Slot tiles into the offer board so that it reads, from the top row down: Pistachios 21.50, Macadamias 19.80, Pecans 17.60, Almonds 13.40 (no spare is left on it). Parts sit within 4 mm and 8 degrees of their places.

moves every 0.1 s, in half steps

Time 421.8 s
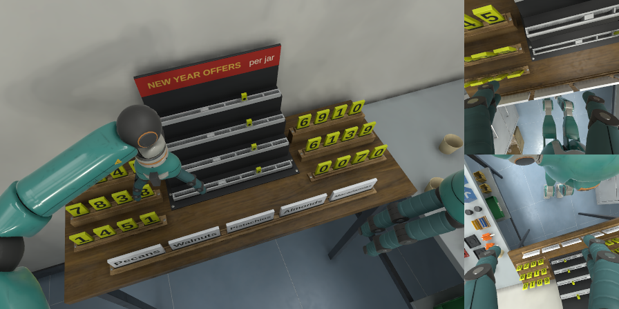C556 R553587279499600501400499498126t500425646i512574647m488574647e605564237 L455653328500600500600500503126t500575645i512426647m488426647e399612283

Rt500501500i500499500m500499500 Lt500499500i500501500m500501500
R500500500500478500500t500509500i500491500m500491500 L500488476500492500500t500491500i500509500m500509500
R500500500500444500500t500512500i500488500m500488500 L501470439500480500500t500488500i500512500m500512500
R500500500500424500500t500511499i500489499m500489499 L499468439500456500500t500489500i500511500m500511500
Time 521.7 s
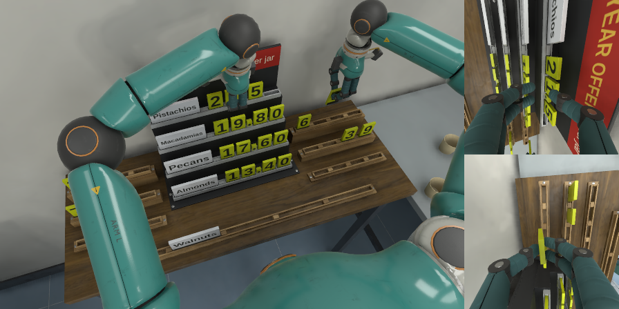C556 R565651405497599510529510405002t500490645i512510647m488510646e622608351 L490633381491594533475465591021t500520646i512482646m488482646e439590315

R455468486506500501500 L419512434488500496500
R455470486506500501500 L416514435488498496500
R455472486504500502500 L417514438487498498500
R455472486504500502500 L417516438487500498500
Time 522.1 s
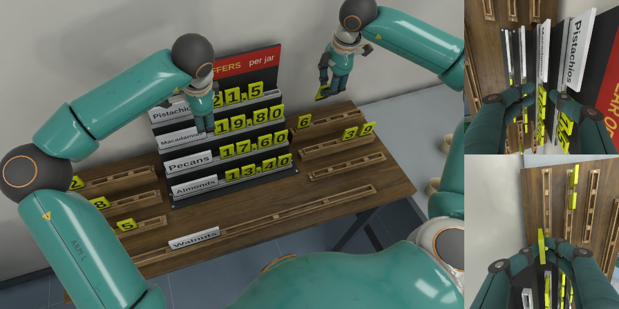C556 R556644402496599514529515405002t500490645i512510647m488510646e617606353 L472636367493596526474474593021t500520646i512482646m488482646e420593304

R454472488505500503500e474480507 L420514437488500496500e433510437
R454472488506500501500 L418516436488498496500e439508434
R453472487506500501500 L417518438488498496500e443512431
R452476489505500503500 L417520438487500498500e447516428
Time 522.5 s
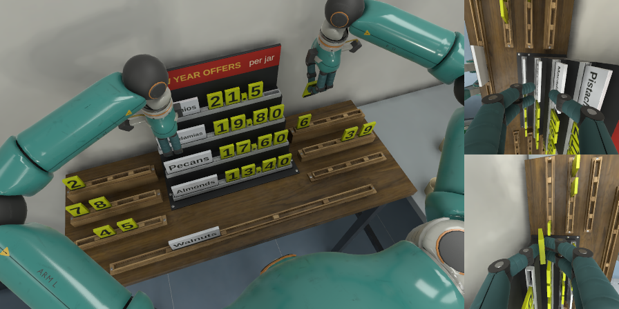C556 R546638399495598518528519406002t500490645i512510647m488510646e611602355 L454640353496598518472482594021t500520646i512482646m488482646e406595289

R451476491505500503500 L419518439487500498500e454516427
R451480491504500502500 L420520437487500498500e457518425
R451480491506500501500 L419522439490498497500e463518423
R448482492506502501500 L419522439490498497500e470514422
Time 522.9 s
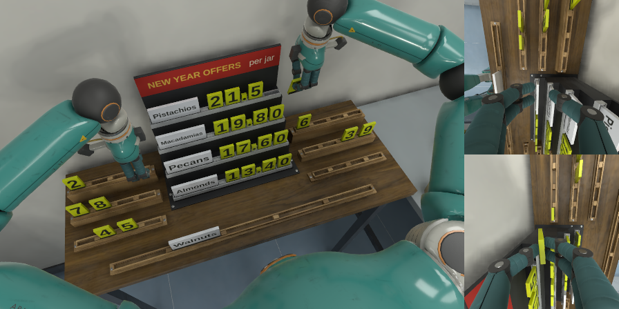C556 R535633397494597522528523407002t500490645i512510647m488510646e604599357 L436644339498599510472490595021t500520646i512482646m488482646e397599272

R447490494505502503500 L420526437488500496500
R449492494505500503500 L425528440488500496500
R455498495 L438528446489500499500
R465500498504500502500 L454524459491500500500
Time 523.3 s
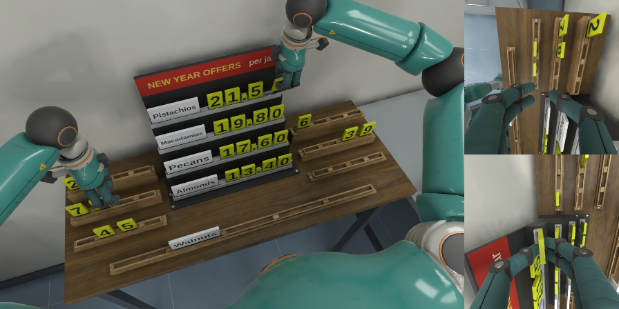C556 R524631396493596525527526407002t500490645i512510647m488510646e595598358 L421650326500600502472498596021t500520646i512482646m488482646e392602256

R481502502 L475516478
hold
hold
hold
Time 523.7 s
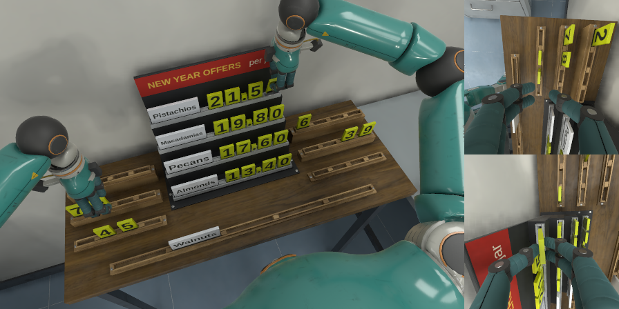C556 R521632396492596526527528408002t500490645i512510647m488510646e593598359 L417652323500600500471500596021t500520646i512482646m488482646e392603253

R499506506497500501500
R498512513496502500500
R497518510496502500500 L500500500
R498518504
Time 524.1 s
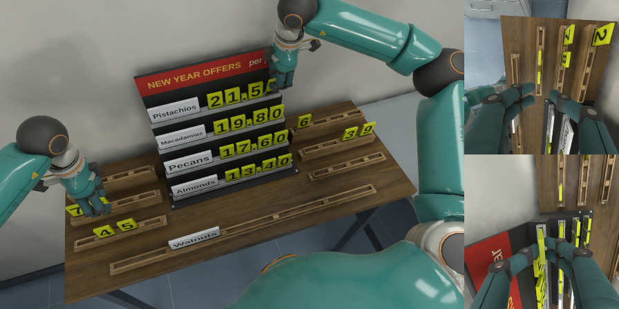C556 R521634398492597524526525407002t500490645i512510647m488510646e592599359 L417652323500600500471500596021t500520646i512482646m488482646e392603254

R499516502
R499514502502500501500
R498512504510500503500
R498508508518500505500
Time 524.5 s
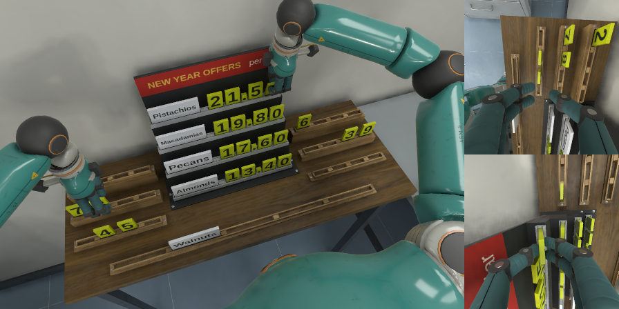C556 R520637398491596527526528408002t500490645i512510647m488510646e594601359 L417652323500600500471500596021t500520646i512482646m488482646e392603253

R499508511521500506500
R498512513521500508500
R498510508513500505500
Rm500491496
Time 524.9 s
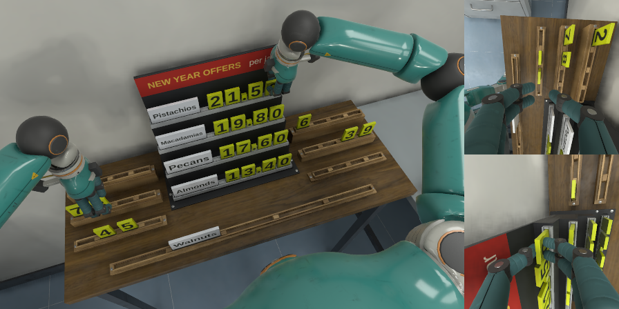C556 R520638400487591539524541412003t500489646i512509646m488509646e598602359 L417652323500600500471500596021t500520646i512482646m488482646e392603253

hold
R498502504
R499500502
hold
hold
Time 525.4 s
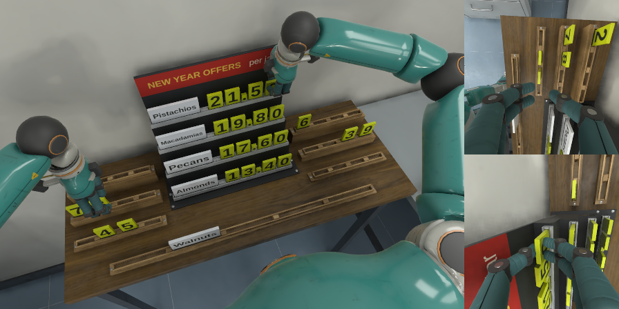C556 R520638400488591540524542412003t500489646i512509646m488509645e598602359 L417652323500600500471500596021t500520646i512482646m488482646e392603253

hold
Rt500515493i500491497m500493498
Rt500506497i500496499m500497499
R498502504t500499500i500501500m500501500
Rt500498500i500502500m500502500
Rt500498500i500503500m500503500
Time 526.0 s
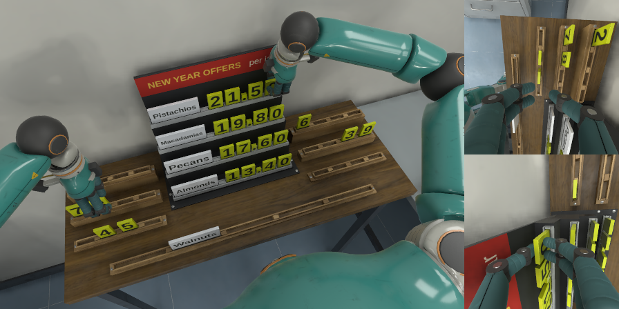C556 R520639401488591540524542412008t500486647i512511646m488511646e597602359 L417652323500600500471500596021t500520646i512482646m488482646e392603253

Rt500497499i500504500m500504500
Rt500493499i500508500m500508500
Rt500495499i500506500m500506501
hold
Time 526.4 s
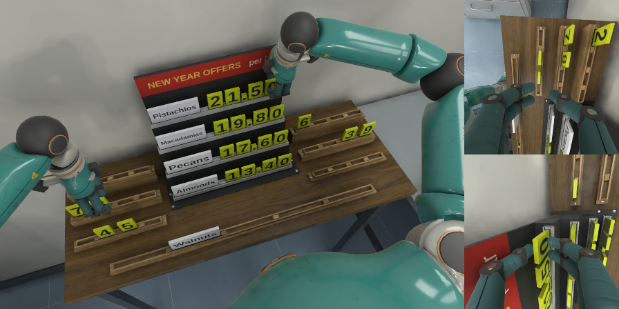C556 R520639401488591540524542412020t500480646i512517646m488517646e597602359 L417652323500600500471500596021t500520646i512482646m488482646e392603253

hold
Ri500501501
hold
hold
R502498501
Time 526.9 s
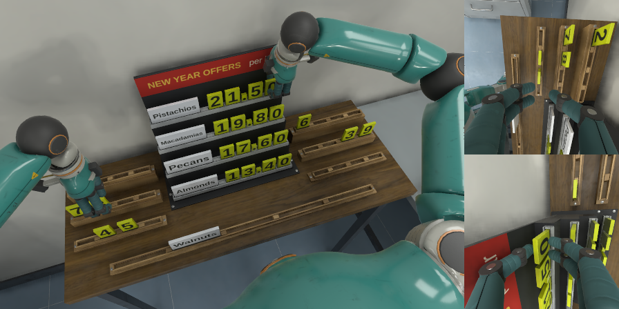C556 R520639401488591540524542412021t500480645i512519647m488518646e597602359 L417652323500600500471500596021t500520646i512482646m488482646e392603253

R502496501
R500480500
R498458499
R509452482498500499500
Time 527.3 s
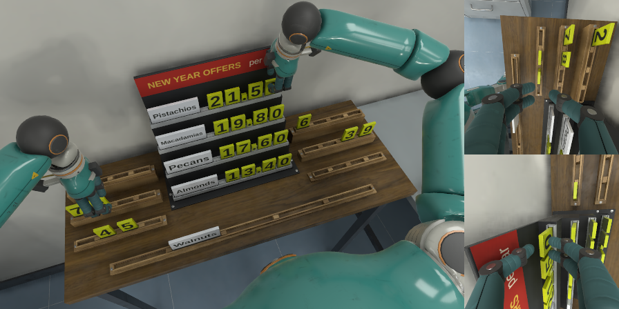C556 R520633400487591540524542412021t500480645i512519647m488518646e597600359 L417652323500600500471500596021t500520646i512482646m488482646e392603253

R527460460493500496500
R543468441488498496500
R551472434487498495500
R557478432485500495500
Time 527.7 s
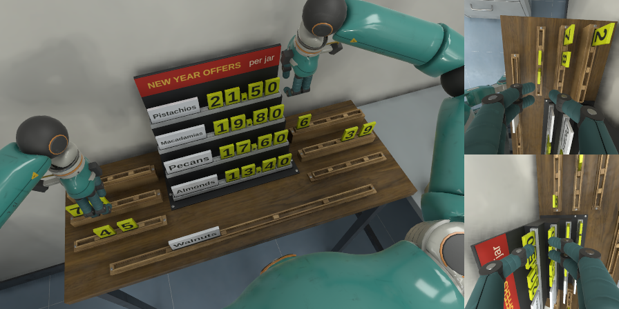C556 R530626387490594532526534410021t500480645i512519647m488518646e603596355 L417652323500600500471500596021t500520646i512482646m488482646e392603253

R557484432485500495500
R549494438487498494500
R537502449489498495500
R520506470e517492488
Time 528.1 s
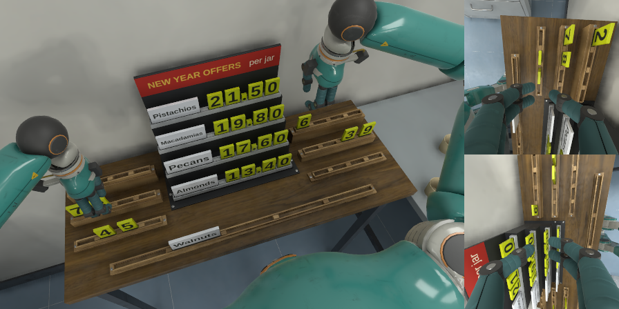C556 R539625375493597524528525407021t500480645i512519647m488518646e612595352 L417652323500600500471500596021t500520646i512482646m488482646e392603253

R507504490e508494493
hold
hold
hold
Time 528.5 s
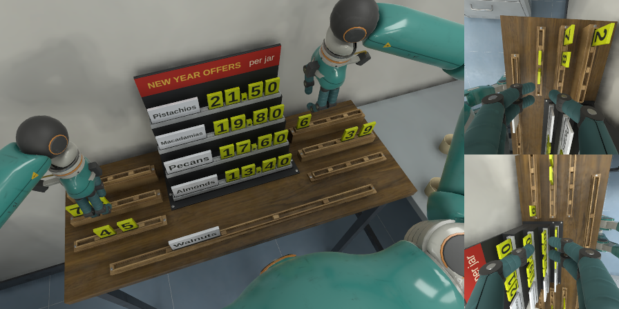C556 R540625374493597524528525407021t500480645i512519647m488518646e613595351 L417652323500600500471500596021t500520646i512482646m488482646e392603254

hold
hold
hold
hold
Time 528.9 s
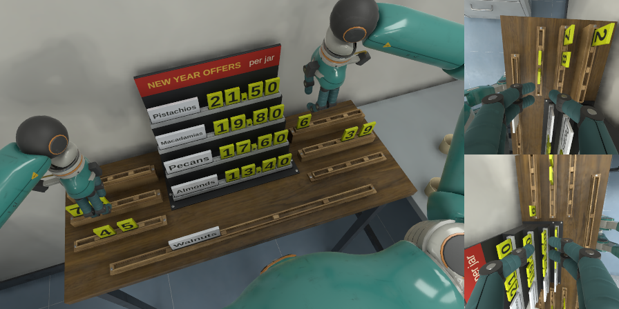C556 R540625374493597524528525407021t500480645i512519647m488518646e613595351 L417652323500600500471500596021t500520646i512482646m488482646e392603254

hold
hold
hold
hold
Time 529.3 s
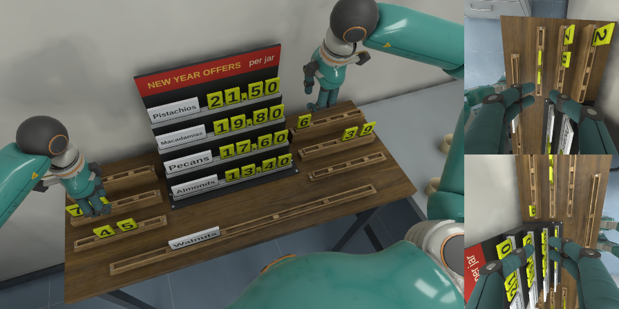C556 R540625374493597524528525407021t500480645i512519647m488518646e613595351 L417652323500600500471500596021t500520646i512482646m488482646e392603254

done
